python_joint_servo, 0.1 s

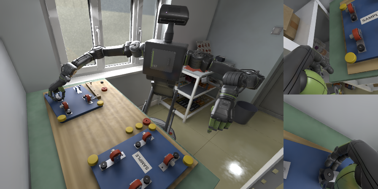R joints 45 76 -53 83 49 -59 60, 493 -578 47, 1 0 -100, 72 -69 0, 26, tips 15 25 124, 24 66 125, 6 66 124, -10 41 57, -22 40 52. L joints 62 74 -53 114 70 -69 28, 477 333 176, 0 0 -100, -99 17 0, 14, tips 15 -26 124, 15 -67 125, 6 -43 74, -9 -40 66, -21 -39 59. Torso joints 340. Base. Camera 972 176 565, -81 -28 -52, -37 93 8
right.servo_j([0.780, 1.319, -0.929, 1.455, 0.849, -1.026, 1.055])
right.gripper.move(0.026)
right.move_thumb(0.015, 0.025, 0.124)
right.move_index(0.024, 0.066, 0.125)
right.move_middle(0.006, 0.066, 0.124)
right.move_ring(-0.010, 0.041, 0.057)
right.move_little(-0.022, 0.040, 0.052)
left.servo_j([1.090, 1.300, -0.930, 1.987, 1.228, -1.207, 0.495])
left.gripper.move(0.014)
left.move_thumb(0.015, -0.026, 0.124)
left.move_index(0.015, -0.067, 0.125)
left.move_middle(0.006, -0.043, 0.074)
left.move_ring(-0.009, -0.040, 0.066)
left.move_little(-0.021, -0.039, 0.059)
torso.move(0.340)
base.move(0.000, 0.000, 0.000)

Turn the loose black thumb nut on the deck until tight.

right.servo_j([0.747, 1.375, -0.929, 1.404, 1.115, -0.797, 0.576])
right.move_thumb(0.015, 0.026, 0.124)
right.move_index(0.024, 0.067, 0.125)
left.move_thumb(0.014, -0.026, 0.124)
left.move_index(0.014, -0.068, 0.125)
left.move_little(-0.021, -0.039, 0.060)
